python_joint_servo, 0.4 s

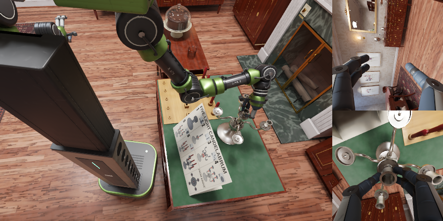R joints 72 24 79 -41 -109 -88, 177 -730 1054, 0 0 -100, 100 7 0, 22, tips 0 -20 145, 12 20 146, -12 17 146. L joints 14 -19 140 0 -81 0, 502 324 1232, 95 24 -18, -17 -4 -98, 80, tips 0 49 146, 12 -48 147, -12 -48 147. Torso joints 824. Base. Camera -347 -345 1817, 53 5 -85, 12 -99 2
right.servo_j([1.251, 0.417, 1.380, -0.720, -1.901, -1.530])
right.gripper.move(0.022)
right.move_thumb(0.000, -0.020, 0.145)
right.move_index(0.012, 0.020, 0.146)
right.move_middle(-0.012, 0.017, 0.146)
left.servo_j([0.245, -0.334, 2.442, -0.004, -1.414, -0.001])
left.gripper.move(0.080)
left.move_thumb(0.000, 0.049, 0.146)
left.move_index(0.012, -0.048, 0.147)
left.move_middle(-0.012, -0.048, 0.147)
torso.move(0.824)
base.move(0.000, 0.000, 0.000)

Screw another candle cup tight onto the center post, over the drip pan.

right.servo_j([1.261, 0.283, 1.578, -0.602, -1.497, -2.146])
right.gripper.move(0.024)
right.move_thumb(0.000, -0.020, 0.144)
right.move_index(0.012, 0.022, 0.146)
right.move_middle(-0.012, 0.019, 0.146)
left.servo_j([0.245, -0.334, 2.442, -0.004, -1.414, 0.000])
left.move_index(0.012, -0.048, 0.146)
left.move_middle(-0.012, -0.048, 0.146)
